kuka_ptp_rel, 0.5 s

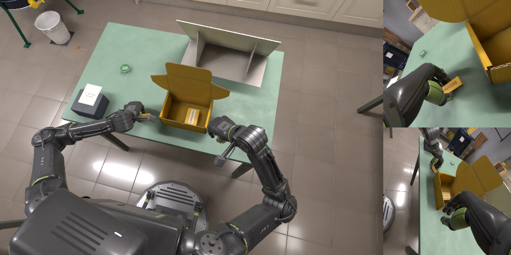R joints 43 43 -18 125 78 -99 0, 400 -178 163, 0 0 -100, 57 82 0, 10, tips 15 34 125, 21 59 125, 4 59 126, -13 60 121, -27 62 109. L joints 53 44 -67 119 29 -94 81, 469 180 15, 0 0 -100, -96 -29 0, 24, tips 16 -27 125, 21 -65 125, 4 -65 125, -13 -64 122, -28 -61 109. Torso joints 354. Base. Camera 165 -174 909, 32 12 -94, 24 -97 -4

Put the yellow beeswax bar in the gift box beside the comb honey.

R: PTP_REL {A1 0.03, A2 0.02, A3 0.03, A4 0.05, A5 0.04, A6 -0.03, A7 0.05}
L: PTP_REL {A1 6.84, A2 0.52, A3 4.75, A4 4.37, A5 9.72, A6 -4.41, A7 -6.42}
L: GRIP(8.6)
